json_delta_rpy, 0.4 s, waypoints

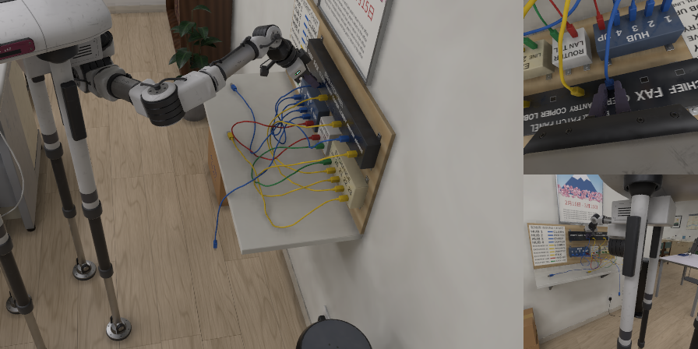R 783 -348 1071, 66 -27 -70, 39 92 1, 14. Base. Camera -211 -1330 1988, 47 55 -69, 81 -58 8

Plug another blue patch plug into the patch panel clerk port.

{"arm": {"position": {"x": -0.9, "y": 0.4, "z": 0.0}, "rotation": {"roll": 0.0, "pitch": 0.1, "yaw": 0.0}, "grip": 0.24}}
